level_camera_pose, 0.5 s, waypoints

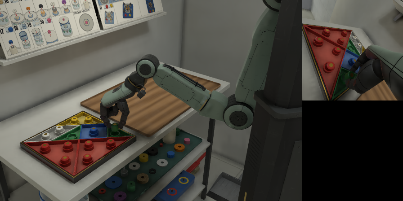R -129 659 1021, 1 100 0, -100 1 9, 10, tips 20 36 148, 21 76 150, 8 54 76, -14 51 67. Base. Camera 718, 0 48 88, 100 -1 0
R468665505501600500400501509010t500500500i500500500m500500500r500500500 B500500500

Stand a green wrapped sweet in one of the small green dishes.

R467667505500600500400500509000t500507499i501494498m500499501
